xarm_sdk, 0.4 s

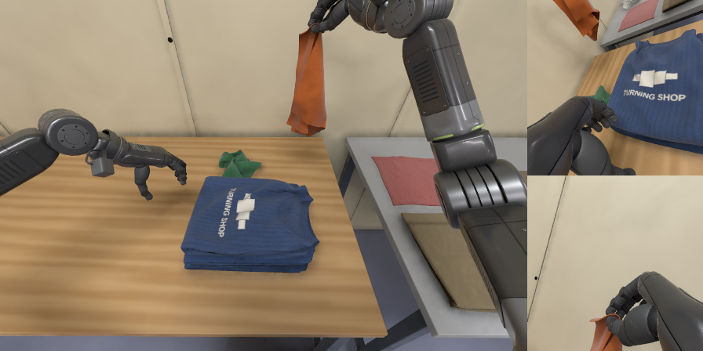R 704 -117 1292, 54 54 -65, 75 4 66, 0, tips 14 43 123, 21 55 125, 4 55 125, -13 50 122, -27 53 109. L 480 245 992, -1 -1 -100, -64 76 0, 69, tips 15 -5 125, 21 -89 125, 4 -89 125, -13 -89 122, -27 -89 109. Base. Head 0 41. Camera 94 1 1397, 73 0 -69, 0 -100 0
right.set_servo_cartesian([704.2, -116.8, 1292.2, 134.2, -22.3, 114.7])
right.set_gripper_position(0)
right.move_thumb(14.5, 42.8, 122.6)
right.move_index(20.8, 55.2, 125.2)
right.move_middle(4.2, 54.5, 124.9)
right.move_ring(-12.6, 50.1, 121.6)
right.move_little(-27.3, 52.9, 109.4)
left.set_servo_cartesian([480.0, 244.8, 992.0, -180.0, -0.5, -139.9])
left.set_gripper_position(613)
left.move_thumb(15.0, -4.7, 124.5)
left.move_index(21.3, -88.9, 125.1)
left.move_middle(3.6, -89.0, 125.1)
left.move_ring(-13.0, -89.4, 122.0)
left.move_little(-27.1, -89.3, 109.1)
base.move(0.0, 0.0, 0.0)
head.move(0.1, 41.3)

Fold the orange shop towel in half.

right.set_servo_cartesian([703.9, -118.0, 1292.3, 134.2, -22.3, 114.7])
right.move_thumb(15.5, 46.6, 121.4)
right.move_index(20.5, 51.6, 123.9)
right.move_middle(4.3, 53.9, 124.1)
right.move_little(-27.1, 53.8, 109.4)
left.set_servo_cartesian([479.9, 243.8, 992.4, -180.0, -0.5, -139.9])
left.set_gripper_position(618)
left.move_thumb(15.1, -4.6, 124.5)
left.move_index(21.3, -89.1, 125.1)
left.move_middle(3.6, -89.2, 125.1)
left.move_ring(-13.0, -89.0, 122.0)
left.move_little(-27.1, -91.3, 108.5)
base.move(-1.4, 24.2, 0.0)
